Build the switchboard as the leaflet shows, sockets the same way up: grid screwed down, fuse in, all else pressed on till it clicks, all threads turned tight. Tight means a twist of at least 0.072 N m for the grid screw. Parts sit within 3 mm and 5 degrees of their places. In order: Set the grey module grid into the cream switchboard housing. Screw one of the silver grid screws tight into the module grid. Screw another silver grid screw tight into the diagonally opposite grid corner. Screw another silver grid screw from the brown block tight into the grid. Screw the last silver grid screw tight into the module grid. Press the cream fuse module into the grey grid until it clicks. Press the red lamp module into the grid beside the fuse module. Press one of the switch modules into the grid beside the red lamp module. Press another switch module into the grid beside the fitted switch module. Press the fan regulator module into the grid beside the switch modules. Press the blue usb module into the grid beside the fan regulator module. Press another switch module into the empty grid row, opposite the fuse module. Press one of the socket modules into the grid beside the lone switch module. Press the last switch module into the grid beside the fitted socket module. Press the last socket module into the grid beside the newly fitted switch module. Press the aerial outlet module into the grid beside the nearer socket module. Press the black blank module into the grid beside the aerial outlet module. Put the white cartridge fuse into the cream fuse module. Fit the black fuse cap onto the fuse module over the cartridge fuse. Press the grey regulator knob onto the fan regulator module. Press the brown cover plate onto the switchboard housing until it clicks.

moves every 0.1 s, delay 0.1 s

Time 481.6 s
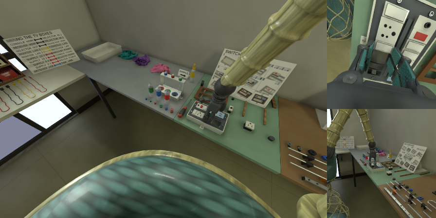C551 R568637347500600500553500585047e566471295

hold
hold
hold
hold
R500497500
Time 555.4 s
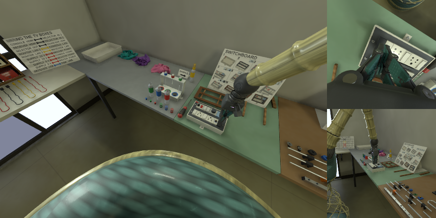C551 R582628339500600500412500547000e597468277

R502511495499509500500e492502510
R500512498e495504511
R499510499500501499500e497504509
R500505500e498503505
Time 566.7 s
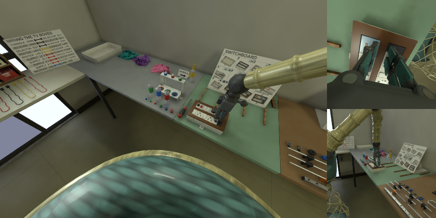C551 R583634346502600498446500416027e632491279

R499500500500500500474
hold
hold
hold
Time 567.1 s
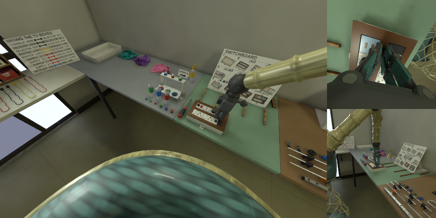C551 R583634346502600498446500416000e632491279

hold
R498499502
R494499504
R487500508501500500500
R481502512
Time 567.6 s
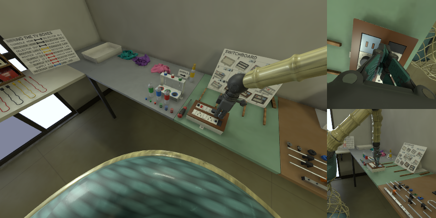C551 R582634348502600499446500416000e629491281

R477503515501500501500
R477505515e488505520
R483505511e491505515
R489504507
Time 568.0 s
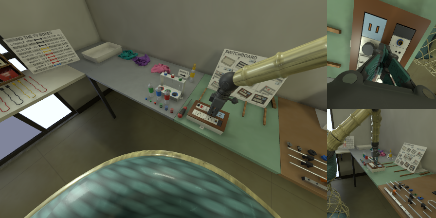C551 R573636354501600500446500416000e624492289

R495505502
R498508500
R499511500
R499514500
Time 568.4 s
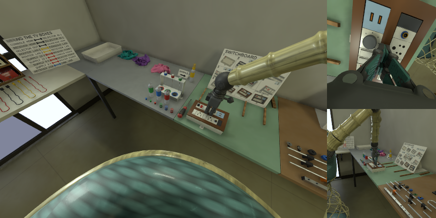C551 R571637355501600500446501416000e623492291

hold
R499514500
hold
R499513500
R499509500
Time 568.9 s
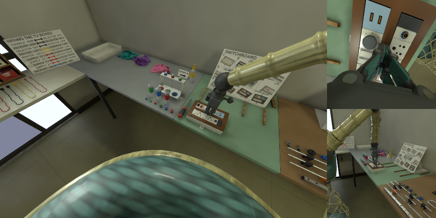C551 R571637355501600501446501416000e622492292

R499504500
R499498500
R499491500
R499487500
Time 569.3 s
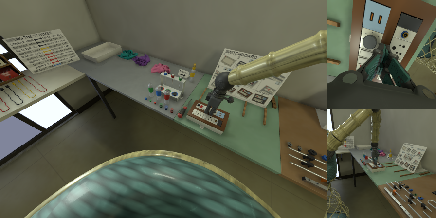C551 R570635355501600500446501416000e622491290

R500487499e505497492
R500492500
hold
hold
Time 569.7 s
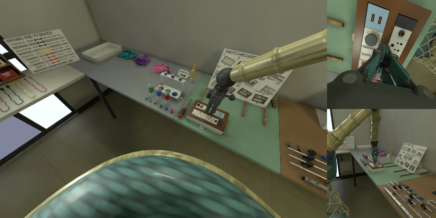C551 R570632355501600500446501416000e624490287

hold
R500495499500500500540
R501488499500500500540
R501476497500500500540
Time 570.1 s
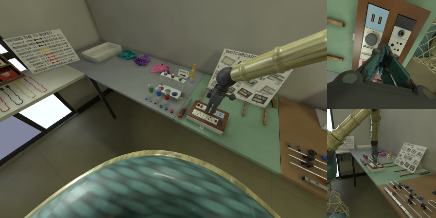C551 R571629355501600500446501416019e624489286

R503466493500500500540
R507459485500500500539e513486463
R511457477e518487455
R512460476e516488455
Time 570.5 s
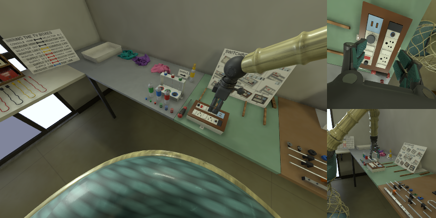C551 R574613349501600500446501416080e629483270

R510467479e512491462
R506478486e508495474
R504487491
R502494496
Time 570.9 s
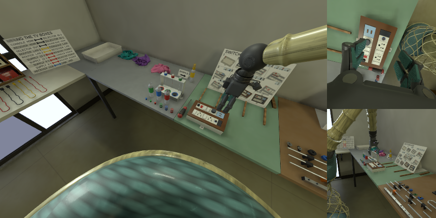C551 R577602342501600500446501416080e633480257

hold
hold
hold
hold
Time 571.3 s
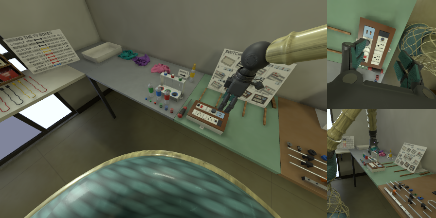C551 R577602342501600500446500416080e633480257

hold
hold
hold
hold
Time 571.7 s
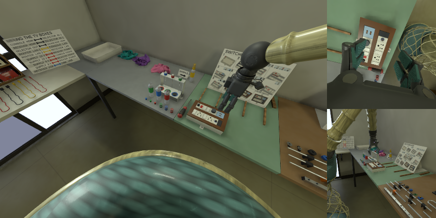C551 R577602342501600500446500416080e633480257

hold
hold
hold
hold
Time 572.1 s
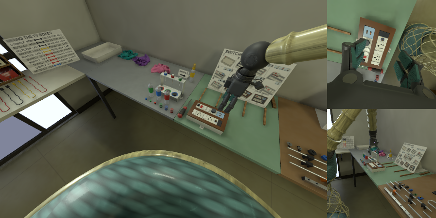C551 R577602342501600500446500416080e633480257

done
